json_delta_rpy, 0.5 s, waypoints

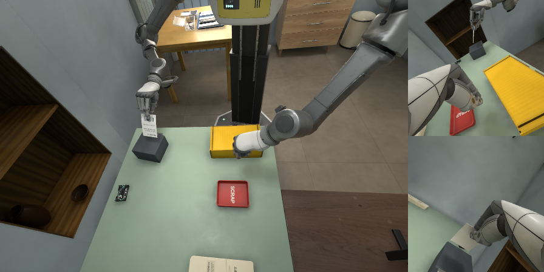R 596 -285 192, 67 5 -74, 74 6 67, 0, tips 18 47 133, 18 58 135, 7 49 68, -11 46 60. L 625 120 119, -8 -7 -99, -28 96 -5, 0, tips 17 -42 134, 18 -55 135, 7 -47 74, -11 -45 65. Base. Camera 988 181 715, -53 -31 -79, -33 93 -14

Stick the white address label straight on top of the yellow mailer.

{"right": {"position": {"x": -26.8, "y": 181.7, "z": 14.4}, "rotation": {"roll": -0.9, "pitch": -0.9, "yaw": 6.0}, "thumb": {"thumb_x": -1.0, "thumb_y": 8.1, "thumb_z": -3.0}, "index": {"index_x": 1.5, "index_y": -11.4, "index_z": -4.5}, "middle": {"middle_x": 0.0, "middle_y": -0.6, "middle_z": 0.2}, "ring": {"ring_x": 0.0, "ring_y": -0.7, "ring_z": 0.5}}, "left": {"position": {"x": 0.2, "y": 0.8, "z": -0.2}, "thumb": {"thumb_x": 1.1, "thumb_y": -3.3, "thumb_z": -1.0}, "index": {"index_x": 1.1, "index_y": 3.5, "index_z": -1.1}, "middle": {"middle_x": 0.0, "middle_y": 0.0, "middle_z": -0.1}, "ring": {"ring_x": 0.0, "ring_y": 0.0, "ring_z": -0.1}}, "base": {"forward": -0.1, "left": 0.0, "turn_left": 0.0}}
